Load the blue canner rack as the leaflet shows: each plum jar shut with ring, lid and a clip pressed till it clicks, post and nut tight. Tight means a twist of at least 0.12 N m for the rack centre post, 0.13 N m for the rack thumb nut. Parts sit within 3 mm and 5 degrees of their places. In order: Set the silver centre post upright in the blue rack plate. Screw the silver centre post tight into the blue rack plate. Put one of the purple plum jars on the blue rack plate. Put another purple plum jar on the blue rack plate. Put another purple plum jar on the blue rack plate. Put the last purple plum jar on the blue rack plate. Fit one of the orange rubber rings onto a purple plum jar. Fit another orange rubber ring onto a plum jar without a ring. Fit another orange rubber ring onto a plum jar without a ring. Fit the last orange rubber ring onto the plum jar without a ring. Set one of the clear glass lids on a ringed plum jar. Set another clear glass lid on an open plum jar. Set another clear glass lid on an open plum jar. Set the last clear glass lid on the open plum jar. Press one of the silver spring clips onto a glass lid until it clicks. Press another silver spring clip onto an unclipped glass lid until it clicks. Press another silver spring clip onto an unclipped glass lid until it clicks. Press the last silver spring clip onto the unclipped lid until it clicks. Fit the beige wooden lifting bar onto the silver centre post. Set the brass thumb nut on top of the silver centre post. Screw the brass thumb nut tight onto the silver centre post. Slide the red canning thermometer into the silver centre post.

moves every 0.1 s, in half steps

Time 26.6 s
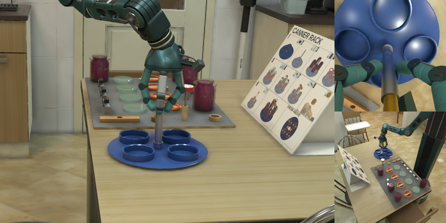C517 R498597569495600496419494441022t500479651i516509650m484509651e441533611

R500498500502390500500i504502502
R500498498500390500500t500498501m497502502
R500500500500390500500i502501501
R500500500502392500500
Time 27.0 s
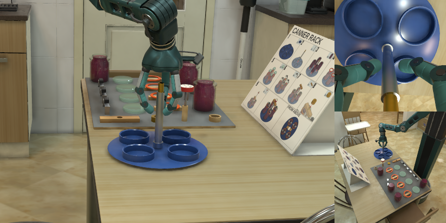C517 R498597569499600494488494401029t500477652i519511652m481511653e450525602

R500498500502392500500
R500498500500390500500m499500500
R500500500500390500500
R500498502500390502500
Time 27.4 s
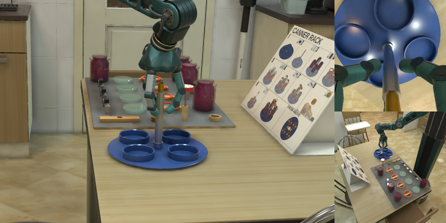C517 R498597569504600496564495423030t500477652i520512652m480512653e460516599

R500498502500390502500
R502500500500390500500
R502500500498390498500
R500500502498392500500
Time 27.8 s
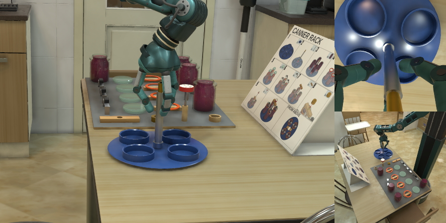C517 R498597569506600500600494494030t500477652i520512652m480512653e462517604

R500500502498390500500
R500500500500390500500
R500502500500390500500
R500500500500390500500
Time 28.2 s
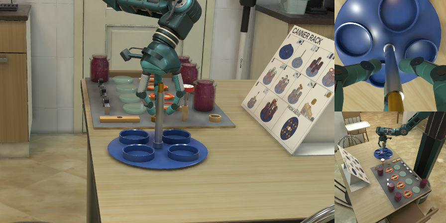C517 R498597569503600505573494569030t500477652i520512652m480512653e455527613

R498500502500390498500
R500500502498394498500
R498500500498412498500
R500500500500434498500
